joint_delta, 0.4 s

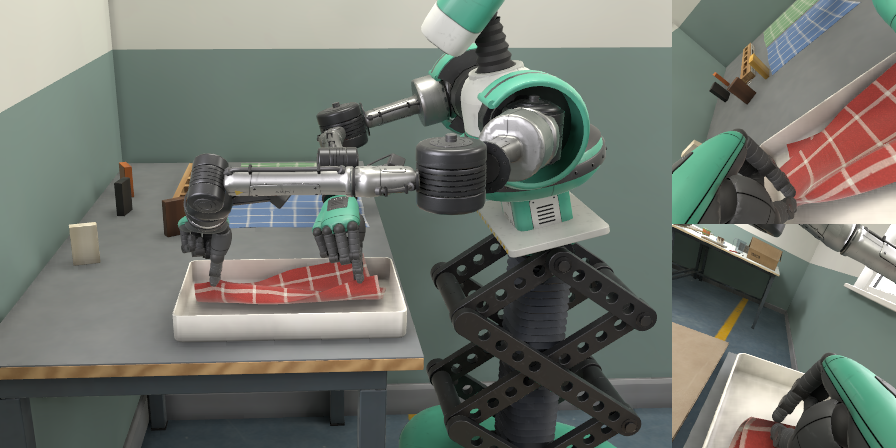R joints 89 -2 -86 89 75 -37 17, 370 312 857, -17 36 -92, 24 92 31, 0, tips 12 37 123, 17 52 124, 6 45 63, -10 43 55, -22 42 50. L joints 103 58 -92 67 131 -76 -82, 597 311 862, 6 -8 -100, -11 99 -8, 0, tips 13 -40 123, 17 -52 125, 7 -45 63, -10 -43 55, -22 -42 51. Torso joints 156. Base. Camera 484 1481 1352, -6 -94 -33, -100 7 0

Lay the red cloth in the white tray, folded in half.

R461454469442420581537500t504506498i501493497m500500500r500499500l500500501 L475492484421535479415500t503493498i501506498r500500500l501500501 B500500500
